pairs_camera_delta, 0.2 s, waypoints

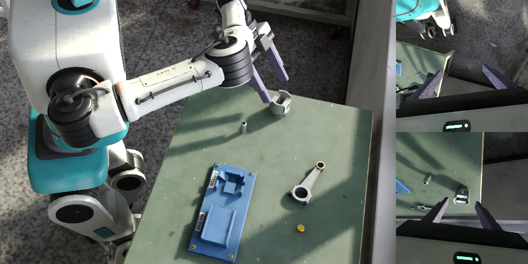R 206 -120 1346, 48 75 46, 55 -66 50, 84. L -7 -419 1329, 0 60 80, -17 -79 59, 128. Base. Camera 1082, 0 -60 -80

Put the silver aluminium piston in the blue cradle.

R: position x=+1 y=+1 z=+1 | L: position x=+0 y=+0 z=+0 | base forward=+0 left=+0 turn_left=+0.0
